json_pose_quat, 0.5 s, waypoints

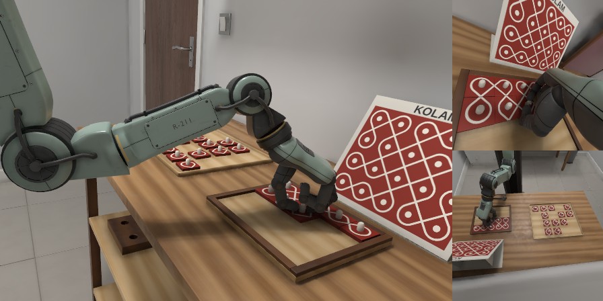R 561 -286 18, 3 0 -100, 66 -75 2, 4, tips 23 39 129, 24 72 131, 8 53 80, -13 50 71. Base. Camera 13 -619 340, 66 68 -31, 73 -68 7
{"arm": {"position": [0.561, -0.286, 0.018], "rotation": [0.005, 0.936, 0.351, 0.015], "gripper": 0.004, "thumb": [0.023, 0.039, 0.129], "index": [0.024, 0.072, 0.131], "middle": [0.008, 0.053, 0.080], "ring": [-0.013, 0.050, 0.071]}, "base": [0.000, 0.000, 0.000]}

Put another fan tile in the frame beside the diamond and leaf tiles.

{"arm": {"position": [0.562, -0.284, 0.029], "rotation": [0.004, 0.935, 0.355, 0.015], "gripper": 0.007, "thumb": [0.023, 0.037, 0.129], "index": [0.023, 0.074, 0.131], "middle": [0.008, 0.053, 0.082], "ring": [-0.013, 0.050, 0.072]}}
